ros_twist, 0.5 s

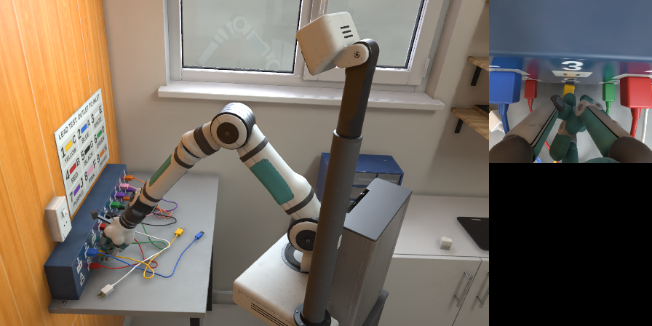R 650 281 41, 45 35 -82, -13 -88 -45, 22, tips 0 23 109, -23 9 81, 14 20 147, 4 -8 128, -23 -8 147. Base. Camera -285 824 944, 51 -71 -48, -80 -60 5

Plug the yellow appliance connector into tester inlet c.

twist: {linear: {x: -0.023, y: -0.017, z: -0.009}, angular: {x: 0.00, y: 0.07, z: -0.06}}
gripper: {position: 0.029}
thumb: {thumb_x: 0.000, thumb_y: 0.000, thumb_z: 0.000}
index: {index_x: 0.000, index_y: 0.000, index_z: 0.000}
middle: {middle_x: 0.000, middle_y: 0.000, middle_z: 0.000}
ring: {ring_x: 0.000, ring_y: 0.000, ring_z: 0.000}
little: {little_x: 0.000, little_y: 0.000, little_z: 0.000}
cmd_vel: {linear: {x: 0.000, y: 0.000}, angular: {z: 0.000}}
